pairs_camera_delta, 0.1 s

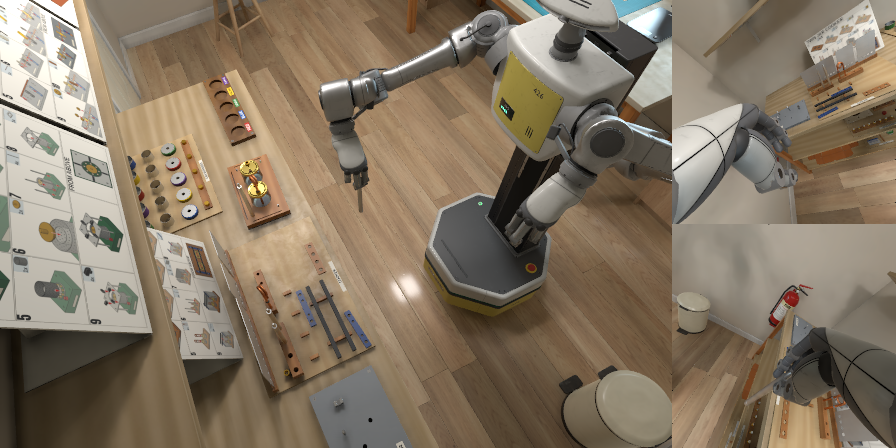R 60 -118 1162, 9 53 84, 25 81 -53, 2, tips 17 41 134, 26 61 135, 6 58 134, -11 46 60. L 394 10 901, 8 51 85, 77 -58 28, 35, tips 14 -25 134, 26 -77 136, 7 -77 135, -11 -43 71. Base. Camera 2061, -8 -51 -85

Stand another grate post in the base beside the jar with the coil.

R: position x=+0 y=+0 z=+0 grip=-2 thumb thumb_x=-5 thumb_y=+15 thumb_z=-6 index index_x=-3 index_y=-13 index_z=-5 middle middle_x=+0 middle_y=-1 middle_z=-1 ring ring_x=+0 ring_y=+0 ring_z=+0 | L: position x=+0 y=+0 z=+0 grip=-1 thumb thumb_x=-1 thumb_y=+0 thumb_z=+0 index index_x=+0 index_y=+1 index_z=+0 ring ring_x=+0 ring_y=+0 ring_z=+0 | base forward=+49 left=-9 turn_left=-0.1
